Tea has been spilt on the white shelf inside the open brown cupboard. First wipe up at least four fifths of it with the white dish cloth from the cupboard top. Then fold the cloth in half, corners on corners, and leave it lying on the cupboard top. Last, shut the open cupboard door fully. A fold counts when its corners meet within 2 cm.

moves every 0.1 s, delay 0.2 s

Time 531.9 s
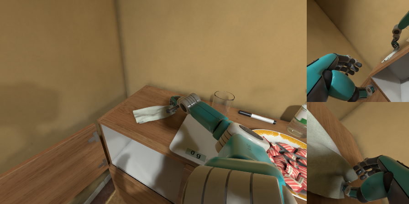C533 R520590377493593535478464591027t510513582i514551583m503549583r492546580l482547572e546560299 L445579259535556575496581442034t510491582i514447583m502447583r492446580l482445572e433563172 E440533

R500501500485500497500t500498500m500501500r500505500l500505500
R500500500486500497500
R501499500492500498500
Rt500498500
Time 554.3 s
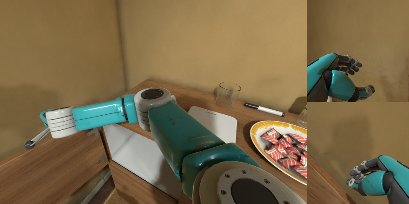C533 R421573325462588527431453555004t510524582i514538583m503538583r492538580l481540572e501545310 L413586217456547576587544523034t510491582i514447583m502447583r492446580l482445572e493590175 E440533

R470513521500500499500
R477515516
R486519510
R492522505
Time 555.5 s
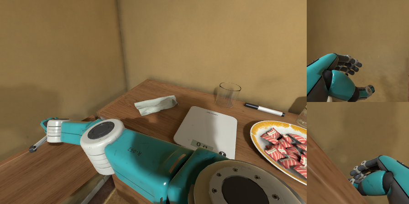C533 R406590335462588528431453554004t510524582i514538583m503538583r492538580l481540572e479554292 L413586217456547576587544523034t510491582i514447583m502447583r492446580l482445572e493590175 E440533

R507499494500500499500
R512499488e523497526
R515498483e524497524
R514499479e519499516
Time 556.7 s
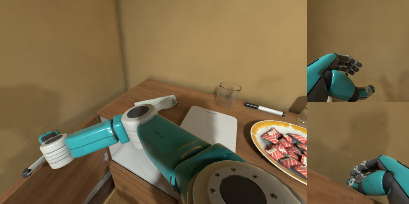C533 R418589318464589529433454558004t510525582i514538583m503538583r492538580l481540572e495554306 L413586217456547576587544523034t510491582i514447583m502447583r492446580l482445572e493590175 E440533

R522499484499509501500
R524500486499510501500
R525500487499511502500
R523499488499510502500
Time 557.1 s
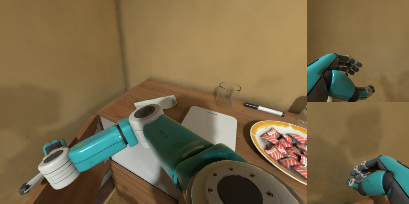C533 R427589310465589531441454566004t510524582i514538583m503538583r492538580l481540572e499555308 L413586217456547576587544523034t510491582i514447583m502447583r492446580l482445572e493590175 E440533

R515499493499507501500
Rl500499500
hold
hold
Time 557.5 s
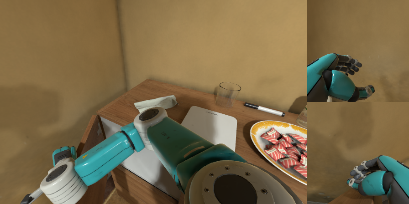C533 R436589306468588534452454574004t510524582i514538583m503538583r492538580l482540572e501558308 L413586217456547576587544523034t510491582i514447583m502447583r492446580l482445572e493590175 E440533

hold
hold
hold
hold
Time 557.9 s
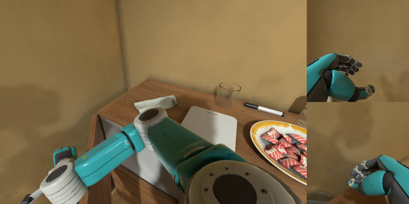C533 R436590306468588534452454575004t510524582i514538583m503538583r492538580l482539572e501558308 L413586217456547576587544523034t510491582i514447583m502447583r492446580l482445572e493590175 E440533

hold
hold
hold
hold
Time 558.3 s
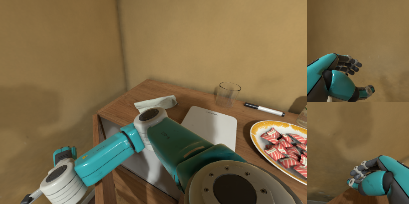C533 R436590306468588534452454575004t510524582i514538583m503538583r492538580l482539572e501558308 L413586217456547576587544523034t510491582i514447583m502447583r492446580l482445572e493590175 E440533

hold
hold
R509500501501501501500
R518500503502503502500
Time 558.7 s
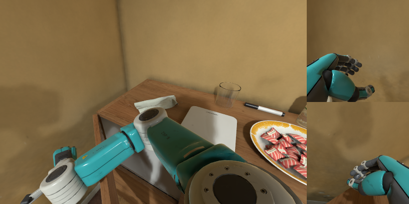C533 R436590306468588534452454575004t510524582i514538583m503538583r492538580l482539572e501558308 L413586217456547576587544523034t510491582i514447583m502447583r492446580l482445572e493590175 E440533

R523499504502504502500
R523499505502504502500
R521500506502504502500
R521500507503503502500e514496504
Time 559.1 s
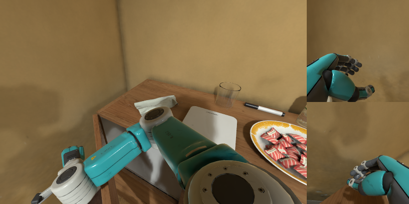C533 R442590307467587537455452575004t510524582i514538583m503538583r492538580l482539572e506558309 L413586217456547576587544523034t510491582i514447583m502447583r492446580l482445572e493590175 E440533

R521500507503503502500
R520500508503504502500
R520500509503504502500l498500500
R519499510503504502500
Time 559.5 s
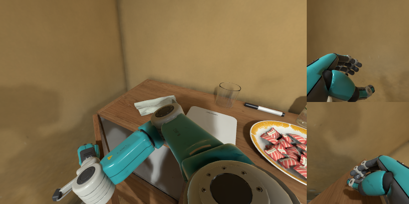C533 R450590310467585542461447575004t510524582i514538583m503538583r492538580l484539572e512557311 L413587217456547576587544523034t510491582i514447583m502447583r492446580l482445572e493590175 E440533

R517499509503503502500
R514500509503503502500
R513500510503503502500
R512500510503503502500
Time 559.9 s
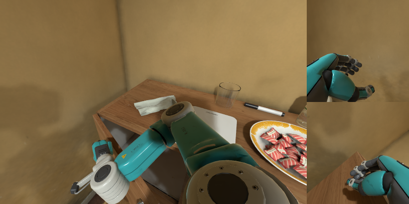C533 R458590315467582547466443575004t510524582i514538583m503538583r492538580l482539572e519556312 L413586217456547576587544523034t510491582i514447583m502447583r492446580l482445572e493590175 E440533

R511499509503503502500
R511499509503503502500
R511500508502502502500
R510500508502502501500
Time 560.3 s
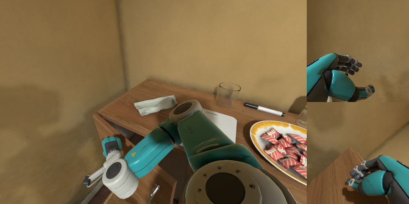C533 R463590319466579552471439574004t510524582i514538583m503538583r492538580l482539572e524555312 L413586217456547576587544523034t510491582i514447583m502447583r492446580l482445572e493590175 E440533

R509499508502502501500
R509499507502502501500
R509499506
R508499507501501501500
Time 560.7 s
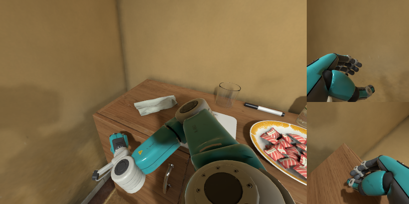C533 R467590323466576555475436573004t510524582i514538583m503538583r492538580l482539572e527554312 L413586217456547576587544523034t510491582i514447583m502447583r492446580l482445572e493590175 E440533

R508500507501502501500
R508500506
R505499503501501500500
hold
